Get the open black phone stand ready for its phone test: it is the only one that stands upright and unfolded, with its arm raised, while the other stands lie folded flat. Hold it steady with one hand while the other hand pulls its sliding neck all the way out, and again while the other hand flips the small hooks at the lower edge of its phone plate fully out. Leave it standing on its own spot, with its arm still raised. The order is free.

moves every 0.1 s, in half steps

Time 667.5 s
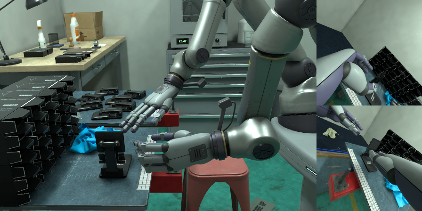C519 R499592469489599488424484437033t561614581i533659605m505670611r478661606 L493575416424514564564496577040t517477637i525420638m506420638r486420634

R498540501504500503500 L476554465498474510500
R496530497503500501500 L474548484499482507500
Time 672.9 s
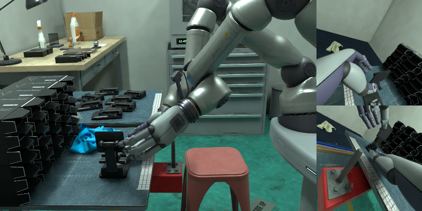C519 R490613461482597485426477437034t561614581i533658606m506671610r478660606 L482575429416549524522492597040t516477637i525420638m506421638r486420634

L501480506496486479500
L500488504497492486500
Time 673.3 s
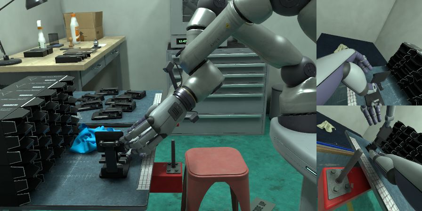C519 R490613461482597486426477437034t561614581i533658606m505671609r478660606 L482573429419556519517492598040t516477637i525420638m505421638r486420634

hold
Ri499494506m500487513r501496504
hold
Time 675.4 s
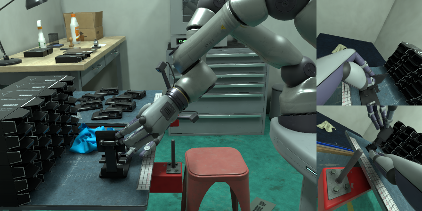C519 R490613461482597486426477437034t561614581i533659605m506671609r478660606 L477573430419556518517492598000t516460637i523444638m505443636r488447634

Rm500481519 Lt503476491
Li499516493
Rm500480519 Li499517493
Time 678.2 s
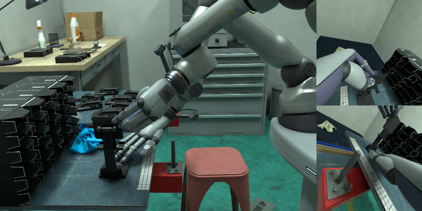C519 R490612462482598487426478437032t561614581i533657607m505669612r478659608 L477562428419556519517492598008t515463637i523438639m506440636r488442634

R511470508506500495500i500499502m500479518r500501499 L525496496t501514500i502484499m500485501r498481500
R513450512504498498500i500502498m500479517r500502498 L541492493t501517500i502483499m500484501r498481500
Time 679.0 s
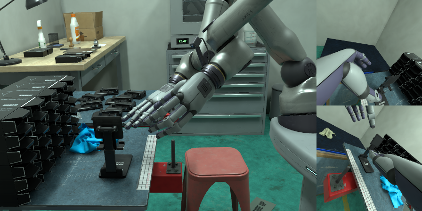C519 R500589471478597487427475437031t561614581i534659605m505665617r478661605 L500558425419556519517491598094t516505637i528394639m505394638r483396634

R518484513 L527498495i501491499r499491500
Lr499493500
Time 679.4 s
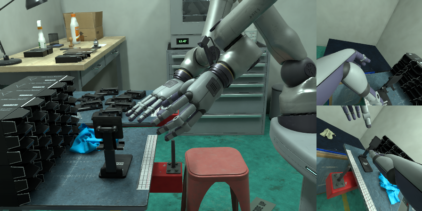C519 R503587473478597487426475437034t561614581i534660605m506669611r478661605 L503558424419556519517491598106t516512636i528385637m506384638r482385634

Lr500499500
hold
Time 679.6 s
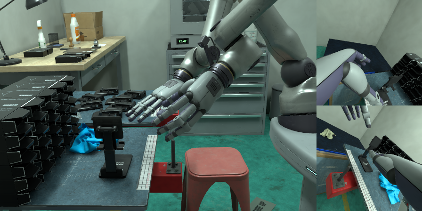C519 R503587473478597487426475437034t561614581i534660605m505669611r478661605 L504558424419556519517491598106t516512636i528385637m506384638r482384634

hold
hold
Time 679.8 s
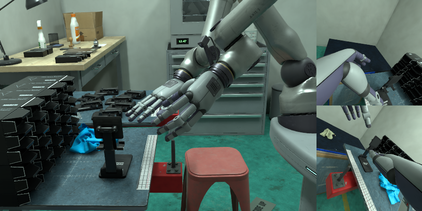C519 R503587473478597487426475437034t561614581i534660605m505669611r478661605 L504558424419556519517491598106t516512636i528385637m506384638r482384634

hold
hold
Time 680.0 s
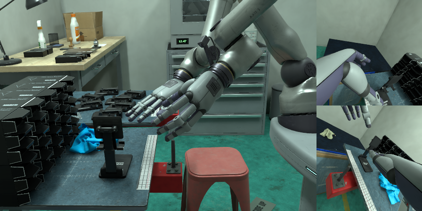C519 R502587472478597487426475437034t561614581i534660605m505669611r478661605 L504558424419556519517491598106t516512636i528385637m506384638r482384634

hold
hold
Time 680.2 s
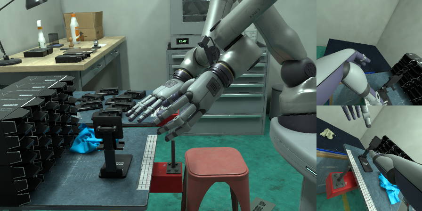C519 R502587472478597487426475437034t561614581i534660605m505669611r478661605 L504558424419556519517491598106t516512636i528385637m506384638r482384634

done
